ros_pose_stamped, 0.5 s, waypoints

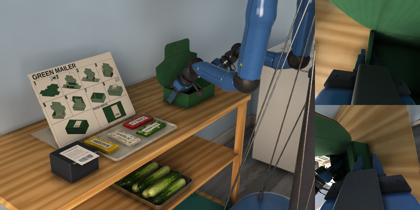R 518 -140 59, 55 47 -69, -1 -82 -57, 29. L 533 120 24, 54 8 -84, -1 -99 -10, 17. Base. Camera -524 1486 731, 59 -70 -39, -77 -64 0
right_pose: {position: {x: 0.5184, y: -0.1399, z: 0.0590}, orientation: {x: -0.915, y: 0.090, z: -0.271, w: 0.286}}
right_gripper: {position: 0.0293}
left_pose: {position: {x: 0.5328, y: 0.1196, z: 0.0243}, orientation: {x: -0.959, y: 0.019, z: -0.279, w: 0.047}}
left_gripper: {position: 0.0167}
base: {forward: 0.0000, left: 0.0000, turn_left: 0.000}

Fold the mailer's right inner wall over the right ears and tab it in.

right_pose: {position: {x: 0.5225, y: -0.1371, z: 0.0794}, orientation: {x: -0.915, y: 0.090, z: -0.270, w: 0.286}}
right_gripper: {position: 0.0403}
left_pose: {position: {x: 0.5335, y: 0.1200, z: 0.0143}, orientation: {x: -0.957, y: 0.019, z: -0.284, w: 0.061}}
left_gripper: {position: 0.0098}
base: {forward: -0.0002, left: 0.0000, turn_left: 0.000}
